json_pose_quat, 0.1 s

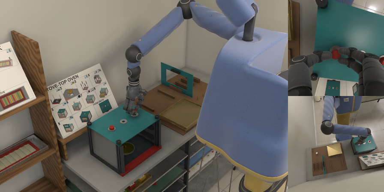R 663 59 240, -1 4 -100, -16 99 4, 16, tips 0 -22 158, 15 16 160, -15 17 160. Base. Camera -581 1253 1440, 59 -60 -54, -72 -69 -2
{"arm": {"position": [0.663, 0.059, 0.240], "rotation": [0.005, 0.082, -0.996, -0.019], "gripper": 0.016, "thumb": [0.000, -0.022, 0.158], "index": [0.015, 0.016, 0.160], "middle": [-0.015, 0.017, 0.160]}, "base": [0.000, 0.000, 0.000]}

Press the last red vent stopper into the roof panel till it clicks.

{"arm": {"position": [0.663, 0.060, 0.236], "gripper": 0.001, "thumb": [0.000, -0.005, 0.148], "index": [0.015, -0.001, 0.150], "middle": [-0.015, -0.001, 0.151]}}
